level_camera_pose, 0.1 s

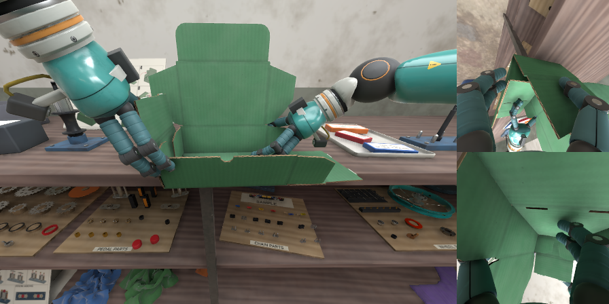R 78 146 354, -74 62 25, -15 22 -96, 78, tips 0 -48 145, 12 47 146, -12 47 147. L -124 98 241, 21 86 46, -41 -35 84, 87, tips 0 52 145, 12 -50 147, -12 -53 147. Base. Head 0 25. Camera 182, 0 42 91, 100 0 0
R520536338426562525485522404078t500500500i500500500m500500500 L469525310521586546459465584087t500500500i500500500m500500500 B500500500 E500500

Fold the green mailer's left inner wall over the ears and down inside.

R520539338427563526486524404078t500502499i500504501 L470522314519580557462452579085t500499500i500499500m500501500
